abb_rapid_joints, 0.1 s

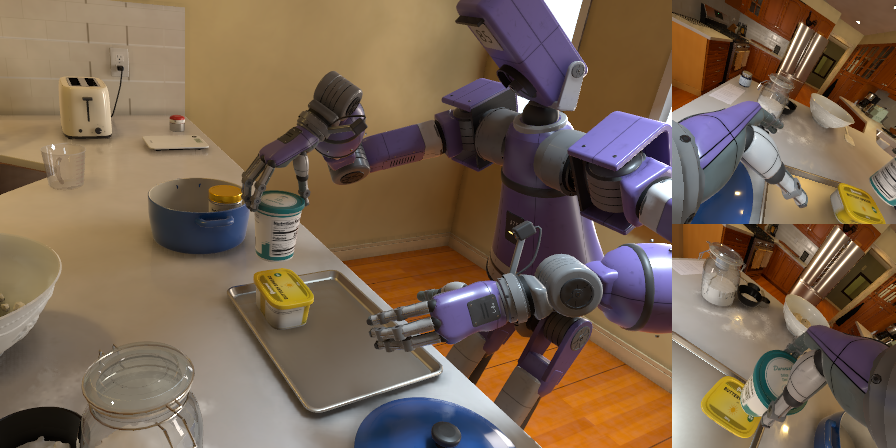R joints 84 21 -39 98 35 -103 38, 578 -90 235, 5 0 -100, 100 8 5, 92, tips 15 -9 124, 21 99 126, 4 99 125, -13 93 121. L joints 73 81 -64 115 72 -18 82, 525 239 193, 29 -81 -50, -94 -34 0, 96, tips 15 12 123, 21 -106 124, 4 -106 125, -13 -107 122. Torso joints 488. Camera 954 746 588, -48 -79 -39, -87 47 11
T_ROB_R: MoveAbsJ [84.0,21.2,-39.0,98.5,35.2,-102.7,37.6], vmax, fine, tool0;
T_ROB_R: g_MoveTo 92.4;
T_ROB_R: Set_thumb [14.7,-8.6,124.0];
T_ROB_R: Set_index [20.9,98.9,125.6];
T_ROB_R: Set_middle [3.8,98.6,125.4];
T_ROB_R: Set_ring [-12.6,93.4,121.3];
T_ROB_L: MoveAbsJ [73.2,81.5,-64.1,114.5,72.0,-18.0,81.6], vmax, fine, tool0;
T_ROB_L: g_MoveTo 96.0;
T_ROB_L: Set_thumb [15.1,12.0,123.1];
T_ROB_L: Set_index [21.1,-105.7,124.2];
T_ROB_L: Set_middle [4.0,-106.2,125.3];
T_ROB_L: Set_ring [-12.5,-106.9,121.5];
Set_torso [487.9];

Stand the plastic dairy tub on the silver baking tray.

T_ROB_R: MoveAbsJ [85.2,15.1,-42.0,95.2,33.4,-101.5,38.1], vmax, fine, tool0;
T_ROB_R: g_MoveTo 77.3;
T_ROB_R: Set_thumb [14.9,27.1,126.9];
T_ROB_R: Set_index [20.6,78.7,127.6];
T_ROB_R: Set_middle [3.8,82.9,124.7];
T_ROB_R: Set_ring [-12.2,90.0,121.4];
T_ROB_L: MoveAbsJ [73.2,81.5,-64.1,114.5,72.1,-17.9,81.5], vmax, fine, tool0;
